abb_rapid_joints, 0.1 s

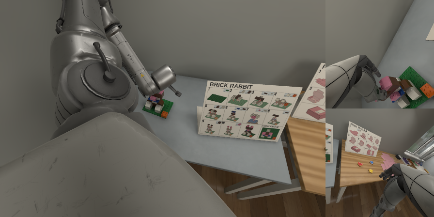R joints 23 47 -4 126 40 -100 34, 589 -381 355, 0 0 -100, 100 -2 0, 104, tips 9 -10 133, 25 112 135, 7 113 135, -11 113 131. L joints 61 91 -119 134 14 -78 114, 396 512 177, -21 34 -92, -85 -53 0, 25, tips 14 -22 134, 16 -80 136, 7 -47 80, -11 -44 71. Torso joints 828. Base. Head 55 55. Camera 96 60 766, 33 47 -82, 82 -57 0
T_ROB_R: MoveAbsJ [23.0,46.6,-3.5,125.6,40.5,-100.0,34.0], vmax, fine, tool0;
T_ROB_R: g_MoveTo 103.7;
T_ROB_R: Set_thumb [8.7,-10.2,133.0];
T_ROB_R: Set_index [24.9,112.3,134.9];
T_ROB_R: Set_middle [6.5,112.7,135.3];
T_ROB_R: Set_ring [-11.4,113.1,131.3];
T_ROB_L: MoveAbsJ [60.6,90.5,-118.9,134.2,13.6,-78.1,114.1], vmax, fine, tool0;
T_ROB_L: g_MoveTo 25.3;
T_ROB_L: Set_thumb [13.8,-21.8,134.2];
T_ROB_L: Set_index [16.1,-80.1,135.6];
T_ROB_L: Set_middle [6.6,-46.5,79.9];
T_ROB_L: Set_ring [-10.8,-43.7,71.1];
Set_torso [828.0];
Set_base [0.0,0.0,0.0];
Set_head [54.9,55.0];

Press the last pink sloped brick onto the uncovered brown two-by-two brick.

T_ROB_L: MoveAbsJ [61.0,91.3,-118.7,134.9,14.0,-78.3,113.4], vmax, fine, tool0;
T_ROB_L: g_MoveTo 25.1;
T_ROB_L: Set_thumb [13.4,-21.4,134.2];
T_ROB_L: Set_index [16.0,-79.7,135.5];
T_ROB_L: Set_middle [6.6,-46.7,80.2];
T_ROB_L: Set_ring [-10.8,-43.7,71.2];
Set_base [0.1,-0.1,0.0];
